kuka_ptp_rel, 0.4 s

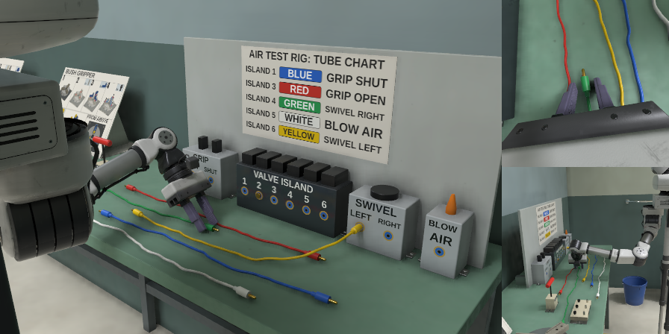R joints -80 65 73 84 79 97 78, 703 228 16, 8 -62 -78, -99 -13 0, 32. Torso joints 609. Base. Camera 16 -583 521, 68 66 -33, 69 -72 -1

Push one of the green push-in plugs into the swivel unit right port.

GRIP(0.2)
